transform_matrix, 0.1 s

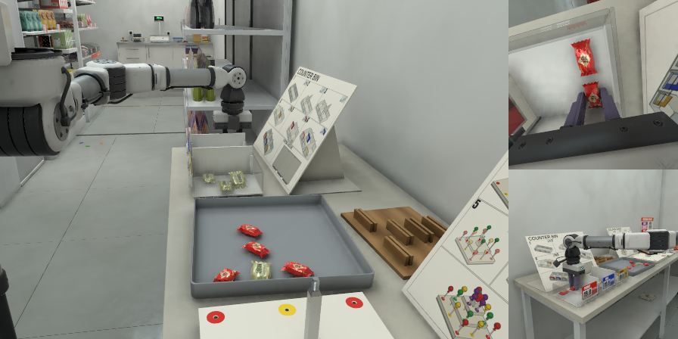R 761 374 873, -1 0 -100, 96 -29 -1, 27. Base. Camera 274 -707 1247, 44 83 -35, 89 -46 2
matrix: 0.292 0.956 -0.010 0.761 0.956 -0.292 -0.001 0.374 -0.003 -0.009 -1.000 0.873; gripper: 0.027
base: 0.000 0.000 0.000

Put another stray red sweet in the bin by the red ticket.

matrix: 0.292 0.956 -0.010 0.761 0.956 -0.292 -0.001 0.374 -0.003 -0.010 -1.000 0.873; gripper: 0.037
